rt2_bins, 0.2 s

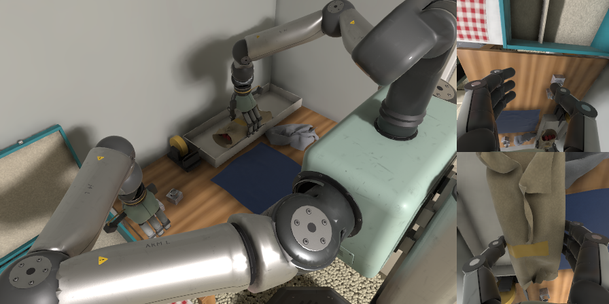R 609 -209 99, -1 0 -100, -100 0 1, 84, tips 0 -52 145, 23 50 146, 0 50 147, -23 51 147. L 463 306 150, 13 -14 -98, 99 4 13, 59, tips 0 39 145, 23 -38 147, 0 -38 147, -23 -37 147. Base. Camera -61 495 886, 53 -49 -69, -70 -71 -3

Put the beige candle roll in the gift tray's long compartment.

0 128 128 128 128 128 128 114 128 128 128 128 128 128 128 128 128 128 128 128 128 128 128 128 128 128 134 128 128 128 128 128 128 128 128 128 128 128 128 130 128 128
